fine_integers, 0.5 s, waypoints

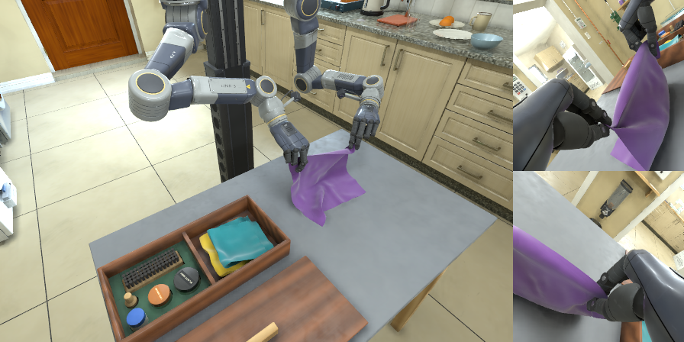R 464 -83 120, 17 2 -98, 98 8 17, 0, tips 15 40 126, 24 48 125, 9 51 127, -10 43 56, -22 42 51. L 476 137 114, 33 -47 -82, -47 67 -58, 0, tips 16 -44 125, 25 -53 126, 5 -45 124, -10 -43 56, -22 -42 51. Base. Camera 954 -519 654, -65 39 -65, 53 85 -3
46399,-8298,11963,20409,22232,1962,0,1516,4023,12570,2426,4835,12511,862,5057,12665,-999,4335,5590,-2187,4169,5107,47643,13750,11439,-8537,26987,-8566,0,1609,-4409,12494,2481,-5312,12648,538,-4526,12439,-1006,-4306,5592,-2173,-4151,5096,0,0,0

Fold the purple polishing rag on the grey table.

40930,-8396,9045,20410,22207,2005,0,1616,5930,11818,2126,4004,12132,574,4023,12102,-981,4365,5541,-2121,4080,5186,42434,13675,9041,-8511,27075,-8535,0,1645,-5880,11926,2209,-4370,12221,520,-4105,12212,-1021,-4334,5571,-2103,-4051,5239,7,21,0
